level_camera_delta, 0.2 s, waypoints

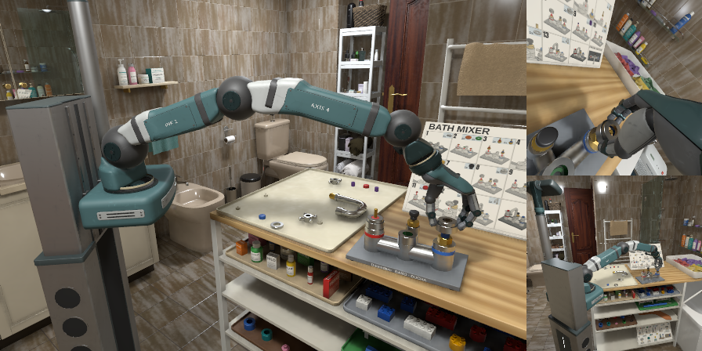R 392 354 706, 0 100 0, 96 0 -26, 37, tips 15 20 125, 24 71 126, 7 73 126. Base. Camera 1359, -1 31 95, 100 4 0

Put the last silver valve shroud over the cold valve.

R500515500500500500485t500511498i499495499m500495499 B500500500
